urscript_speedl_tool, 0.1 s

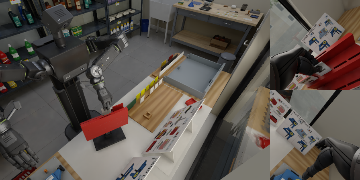R -359 534 222, 0 100 0, 78 0 -62, 81, tips 13 -10 103, 18 89 104, 3 90 105, -11 90 102, -24 88 86. L -150 659 522, 4 100 -5, -57 6 82, 0, tips 12 -32 105, 20 -43 106, 5 -45 106, -9 -36 47, -19 -35 43. Base. Camera 937, 1 70 71, 100 -2 0

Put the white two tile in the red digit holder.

speedl(in_tool([0.000, 0.000, 0.000, 0.00, 0.00, 0.00]), a=5) # right
rq_move(0) # right
set_thumb([0.000, 0.000, 0.000]) # right
set_index([0.000, 0.000, 0.000]) # right
set_middle([0.000, 0.000, 0.000]) # right
set_ring([0.000, 0.000, 0.000]) # right
set_little([0.000, 0.000, 0.000]) # right
speedl(in_tool([0.000, 0.000, 0.000, 0.00, 0.00, 0.00]), a=5) # left
rq_move(253) # left
set_thumb([0.000, 0.000, 0.000]) # left
set_index([0.000, 0.000, 0.000]) # left
set_middle([0.000, 0.000, 0.000]) # left
set_ring([0.000, 0.000, 0.000]) # left
set_little([0.000, 0.000, 0.000]) # left
set_base([0.000, 0.000, 0.00])
